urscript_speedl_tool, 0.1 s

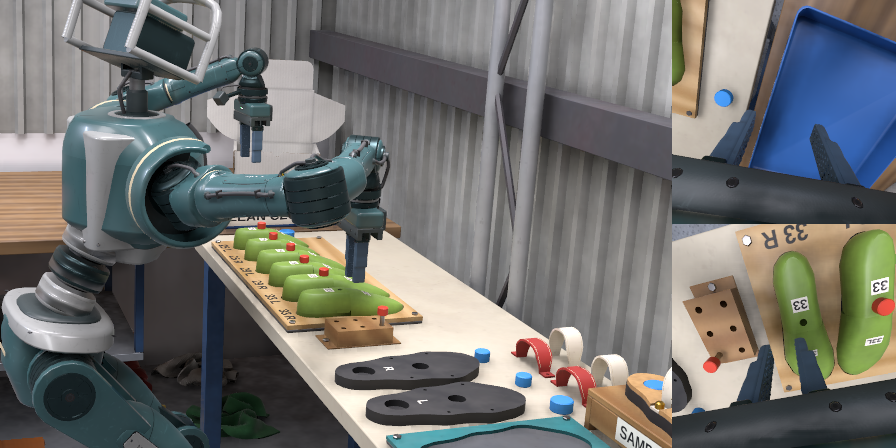R 62 540 1808, -1 100 1, -34 -1 94, 25. L -169 462 2441, 1 100 0, -43 0 90, 60. Base. Camera 633, 1 24 97, 100 -5 0

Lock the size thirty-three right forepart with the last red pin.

speedl(in_tool([-0.023, -0.199, 0.009, 0.00, 0.00, 0.00]), a=5) # right
rq_move(198) # right
speedl(in_tool([0.000, 0.000, 0.000, 0.00, 0.00, 0.00]), a=5) # left
rq_move(116) # left
set_base([0.000, 0.000, 0.00])
